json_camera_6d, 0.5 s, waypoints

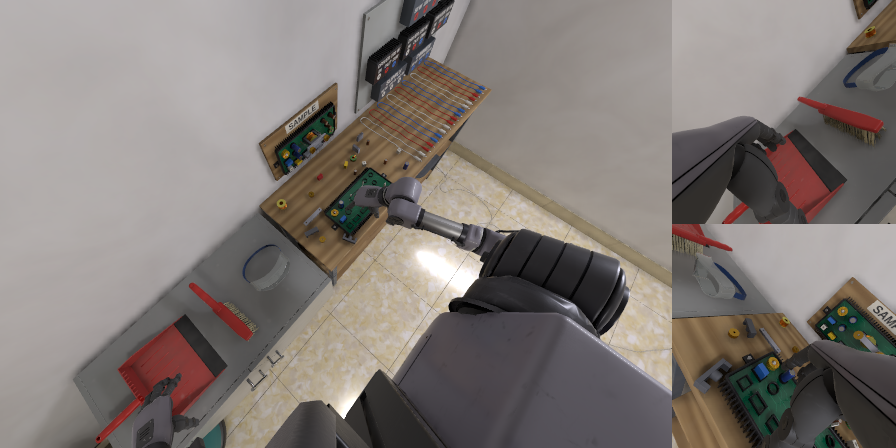R 97 -50 832, -1 31 95, -94 -33 10, 69, tips 15 -11 123, 26 103 125, 5 43 76, -11 40 66, -27 37 59. L -386 448 567, -9 37 92, 63 74 -24, 96, tips 15 12 123, 26 -105 124, 5 -106 125, -16 -106 122, -40 -102 103. Base. Camera 1666, 0 -36 -93
{"right": {"position": [0.097, -0.050, 0.832], "rotation": [-0.349, 0.889, -0.295, -0.937, -0.333, 0.104], "gripper": 0.069, "thumb": [0.015, -0.011, 0.123], "index": [0.026, 0.103, 0.125], "middle": [0.005, 0.043, 0.076], "ring": [-0.011, 0.040, 0.066], "little": [-0.027, 0.037, 0.059]}, "left": {"position": [-0.386, 0.448, 0.567], "rotation": [0.775, -0.557, 0.299, 0.626, 0.742, -0.240], "gripper": 0.096, "thumb": [0.015, 0.012, 0.123], "index": [0.026, -0.105, 0.124], "middle": [0.005, -0.106, 0.125], "ring": [-0.016, -0.106, 0.122], "little": [-0.040, -0.102, 0.103]}, "base": [0.000, 0.000, 0.000]}

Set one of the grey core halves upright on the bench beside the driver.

{"right": {"position": [0.090, -0.036, 0.833], "rotation": [-0.376, 0.877, -0.299, -0.927, -0.357, 0.117], "gripper": 0.056, "thumb": [0.015, 0.001, 0.124], "index": [0.025, 0.095, 0.125], "middle": [0.005, 0.044, 0.075], "ring": [-0.012, 0.040, 0.065], "little": [-0.027, 0.037, 0.059]}, "left": {"position": [-0.386, 0.448, 0.567], "rotation": [0.775, -0.557, 0.299, 0.626, 0.742, -0.240], "gripper": 0.096, "thumb": [0.015, 0.012, 0.123], "index": [0.026, -0.105, 0.124], "middle": [0.005, -0.106, 0.125], "ring": [-0.016, -0.106, 0.122], "little": [-0.040, -0.102, 0.103]}, "base": [0.000, 0.000, 0.000]}
